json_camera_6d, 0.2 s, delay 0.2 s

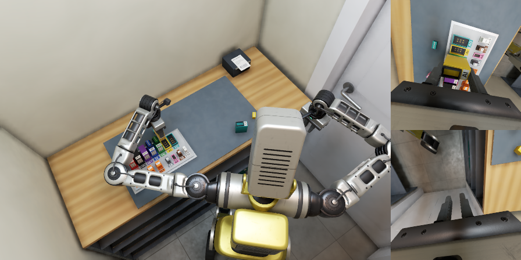R 487 -11 1243, 7 48 88, -60 -68 42, 20. L -168 -1 1294, 6 48 88, 55 72 -43, 55. Base. Camera 1301, -6 -48 -88
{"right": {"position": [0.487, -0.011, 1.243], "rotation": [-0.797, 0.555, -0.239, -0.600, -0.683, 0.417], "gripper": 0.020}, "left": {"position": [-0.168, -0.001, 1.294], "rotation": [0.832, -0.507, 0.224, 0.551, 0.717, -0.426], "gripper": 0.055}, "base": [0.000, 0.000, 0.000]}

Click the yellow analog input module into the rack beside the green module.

{"right": {"position": [0.487, -0.011, 1.243], "rotation": [-0.797, 0.555, -0.239, -0.600, -0.683, 0.417], "gripper": 0.020}, "left": {"position": [-0.153, 0.029, 1.350], "rotation": [0.842, -0.498, 0.207, 0.536, 0.726, -0.431], "gripper": 0.046}, "base": [0.000, 0.000, 0.000]}
